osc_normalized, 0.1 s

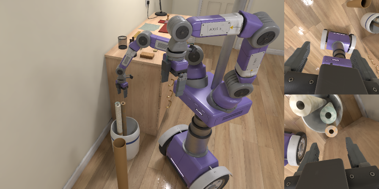R 399 -497 666, 0 0 -100, 36 -93 0, 62. L 420 170 1172, 0 0 -100, 0 -100 0, 94. Camera 799 687 1604, -35 -72 -60, -90 43 1

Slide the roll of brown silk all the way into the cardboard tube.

[0.001, 0.000, -0.060, 0.000, 0.000, 0.000, -0.32, 0.000, 0.000, 0.000, 0.000, 0.000, 0.000, -1.00]
